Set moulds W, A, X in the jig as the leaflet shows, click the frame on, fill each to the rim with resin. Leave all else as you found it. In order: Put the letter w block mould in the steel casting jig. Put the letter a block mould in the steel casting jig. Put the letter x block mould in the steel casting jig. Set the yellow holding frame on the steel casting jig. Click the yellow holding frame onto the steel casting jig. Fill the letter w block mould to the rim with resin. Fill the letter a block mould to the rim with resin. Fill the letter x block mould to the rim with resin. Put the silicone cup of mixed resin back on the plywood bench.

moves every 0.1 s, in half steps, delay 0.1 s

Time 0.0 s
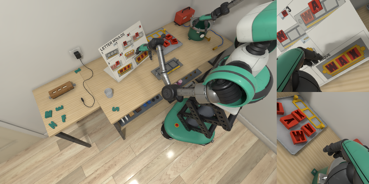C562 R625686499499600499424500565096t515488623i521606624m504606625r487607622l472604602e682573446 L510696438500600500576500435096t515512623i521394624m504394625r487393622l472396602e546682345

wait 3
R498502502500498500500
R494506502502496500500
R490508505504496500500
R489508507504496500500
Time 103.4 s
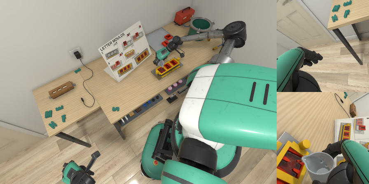C562 R537709428487597520413499450038t515520624i524573625m506574625r490543556l478542551e618616391 L426686245500600500592500462096t515512623i521394624m504394625r487393622l472396602e504683190

hold
hold
hold
R500498500
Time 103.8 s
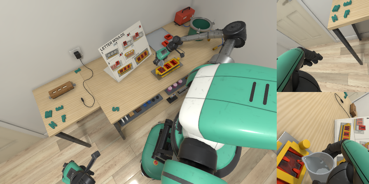C562 R537709428487597520413499450038t515520624i524573625m506574625r490543556l478542551e618616391 L426686245500600500592500462096t515512623i521394624m504394625r487393622l472396602e504683190

hold
R500498500502500500500
R502496500506500503500
R502496500508500505500
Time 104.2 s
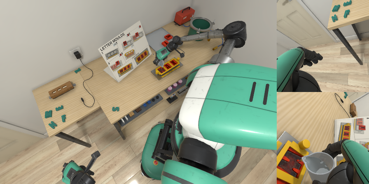C562 R537708428487597521413500450038t515520624i524573625m506574625r490543556l478542551e618615391 L426686245500600500592500462096t515512623i521394624m504394625r487393622l472396602e504683190

R502496500506502503500
R500498498504500502500e510510495
Re506508498
hold
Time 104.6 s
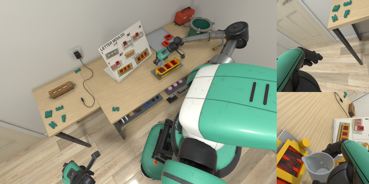C562 R537708429485596526413500451038t515520624i524573625m506574625r490543556l478542551e620615390 L426686245500600500592500462096t515512623i521394624m504394625r487393622l472396602e504683190

R500500500
hold
hold
hold
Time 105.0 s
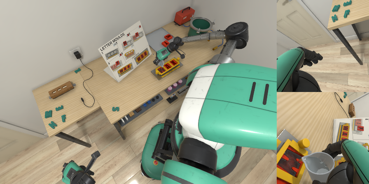C562 R537708429485596526413499450038t515520624i524573625m506574625r490543556l478542551e620616390 L426686245500600500592500462096t515512623i521394624m504394625r487393622l472396602e504683190

hold
hold
hold
R498498502487502493500
